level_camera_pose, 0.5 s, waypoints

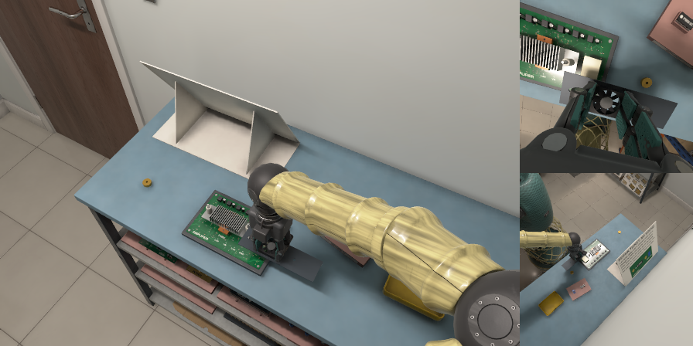R 2 891 477, 0 100 0, 87 0 -50, 44. Base. Camera 997, -2 79 61, 100 3 0
R501723369500600500587500450044 B500500500

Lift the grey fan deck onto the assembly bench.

R516736355501600499587499450038
